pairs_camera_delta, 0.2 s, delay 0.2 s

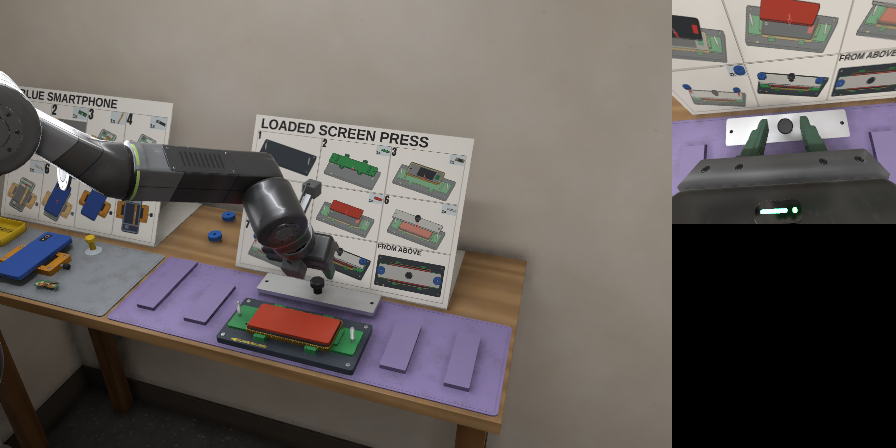R -37 79 1033, 22 41 88, 94 16 -31, 45. Base. Camera 677, -3 -85 -52

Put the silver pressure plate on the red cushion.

position x=+2 y=+24 z=+20 grip=-40 | base forward=+0 left=+0 turn_left=+0.0
